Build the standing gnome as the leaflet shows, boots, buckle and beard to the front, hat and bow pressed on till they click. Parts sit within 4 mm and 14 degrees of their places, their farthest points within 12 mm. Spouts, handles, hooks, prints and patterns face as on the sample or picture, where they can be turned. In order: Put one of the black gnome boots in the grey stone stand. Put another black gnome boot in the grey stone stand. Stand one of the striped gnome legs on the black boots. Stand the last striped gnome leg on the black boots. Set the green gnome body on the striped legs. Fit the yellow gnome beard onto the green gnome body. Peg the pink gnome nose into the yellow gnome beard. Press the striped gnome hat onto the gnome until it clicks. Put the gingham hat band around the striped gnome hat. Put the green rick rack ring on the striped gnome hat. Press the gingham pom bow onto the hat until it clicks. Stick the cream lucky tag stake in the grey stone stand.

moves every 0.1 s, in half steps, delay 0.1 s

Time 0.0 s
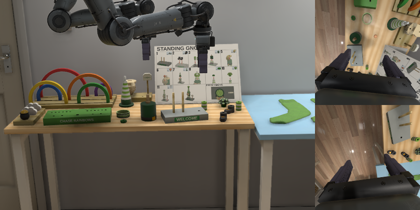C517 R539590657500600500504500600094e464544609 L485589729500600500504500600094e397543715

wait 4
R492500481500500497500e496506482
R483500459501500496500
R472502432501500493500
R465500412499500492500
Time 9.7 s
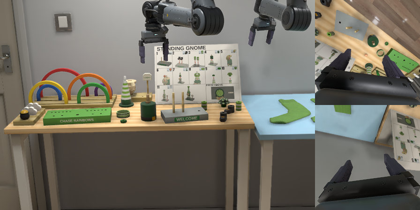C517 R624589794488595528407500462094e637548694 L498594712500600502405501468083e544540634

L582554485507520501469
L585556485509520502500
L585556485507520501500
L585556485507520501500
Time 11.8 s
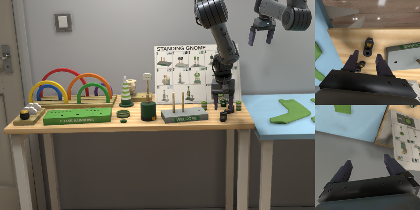C517 R624589794488595528407500462094e637548694 L566643701505598520403500523052e544533623

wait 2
L500514503
L501526506
L499530507
L501528506498498499500
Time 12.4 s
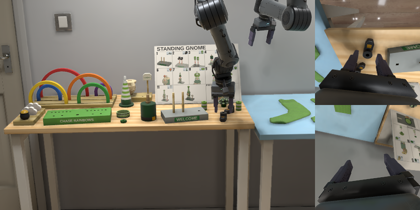C517 R624589794488595528407500462094e637548694 L566647702505598521403500523052e544535626

L502524504
L500516503500500500500
L500508500
L500502500
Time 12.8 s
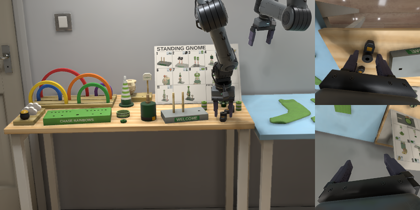C517 R624589794488595528407500462094e637548694 L566651702505598520403500522052e545536628

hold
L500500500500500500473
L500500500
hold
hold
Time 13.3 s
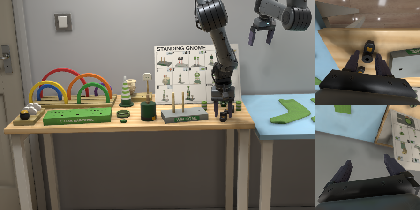C517 R624589794488595528407500462094e637548694 L566651702505598520403500522034e545536628

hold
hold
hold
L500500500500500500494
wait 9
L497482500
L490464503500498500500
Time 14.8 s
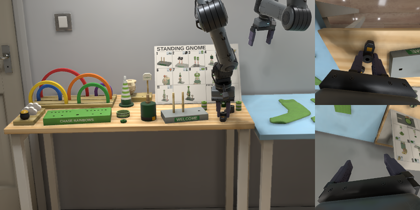C517 R624589794488595528407500462094e637548694 L566650702505598520403500522029e544536627

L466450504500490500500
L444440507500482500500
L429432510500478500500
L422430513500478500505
